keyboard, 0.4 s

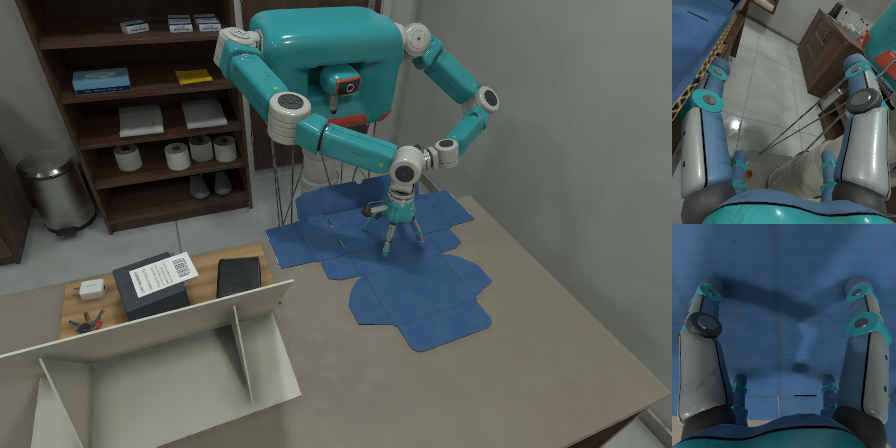R 187 699 769, 1 100 -1, 38 0 93, 126, tips 0 -73 123, 75 0 123, 0 73 123, -73 0 123. L 165 676 1027, -95 24 -19, -28 -93 23, 126, tips 0 73 123, 69 0 125, 0 -73 123, -73 0 123. Base. Camera 1531, 4 65 76, 100 -6 0

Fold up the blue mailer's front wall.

R> x8 thumb 0 1 1 index -2 0 0 L> d9 r24 s46 i19 q9 l1 index 3 0 -1
